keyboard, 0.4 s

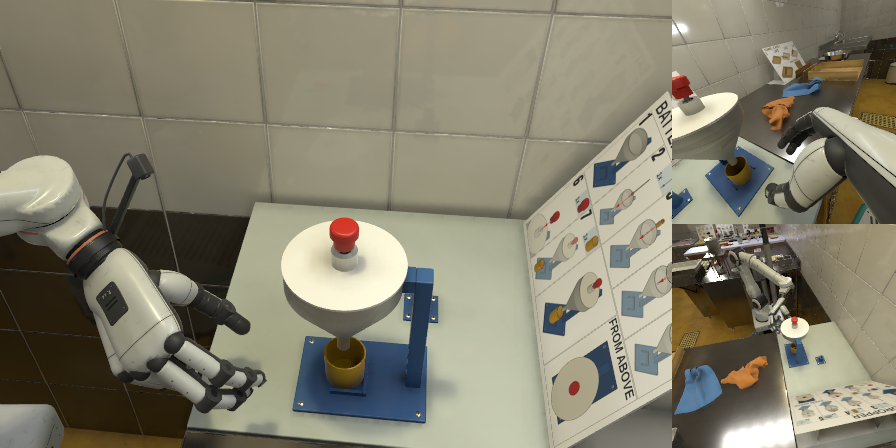R -123 677 513, 69 71 14, 20 0 -98, 66, tips 22 23 177, 34 110 178, 9 110 178, -14 57 94, -31 55 85. Base. Camera 1621, -1 67 74, 100 1 0

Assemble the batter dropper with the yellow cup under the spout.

esc
